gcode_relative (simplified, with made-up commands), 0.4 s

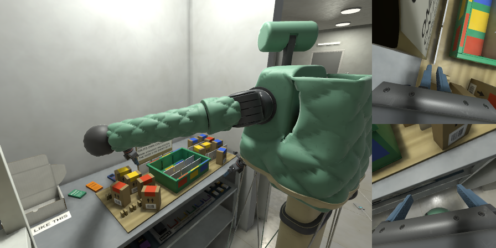R 382 -97 38, 57 0 -82, 0 -100 0, 110. L 769 455 125, 8 -37 -93, -98 -20 0, 13. Base. Camera -340 812 769, 78 -55 -31, -58 -81 -1

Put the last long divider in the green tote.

T1 G91 G1 X0.3 Y-0.1 Z-0.1
T2 G91 G1 X2.4 Y-8.9 Z-22.3
M100 (base) 0.1 0.0 0.0
